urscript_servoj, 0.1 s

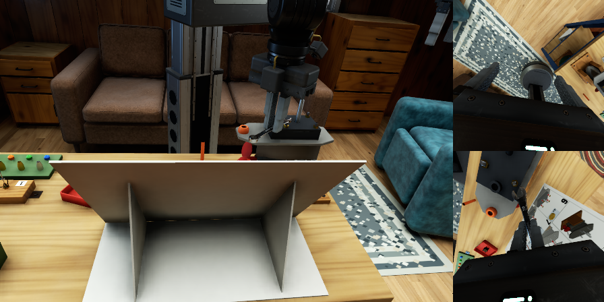R joints 110 27 -125 93 -63 16 -128, 565 -257 234, 0 0 -100, 98 22 0, 10. L joints 123 22 -129 78 -72 35 141, 608 281 368, 0 0 -100, 0 -100 0, 110. Torso joints 814. Base. Camera 899 -651 484, -64 55 -54, 60 79 8
servoj([1.9231, 0.4733, -2.1871, 1.6313, -1.1035, 0.2877, -2.2356]) # right
rq_move(232) # right
servoj([2.1431, 0.3882, -2.2535, 1.3598, -1.2520, 0.6039, 2.4569]) # left
rq_move(0) # left
set_torso([0.814])
set_base([0.000, 0.000, 0.0000])

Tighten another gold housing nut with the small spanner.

servoj([1.9140, 0.4682, -2.1911, 1.6284, -1.0981, 0.2794, -2.2508]) # right
rq_move(254) # right
servoj([2.1441, 0.3903, -2.2528, 1.3626, -1.2520, 0.6033, 2.4575]) # left
set_base([0.000, 0.000, -0.0002])
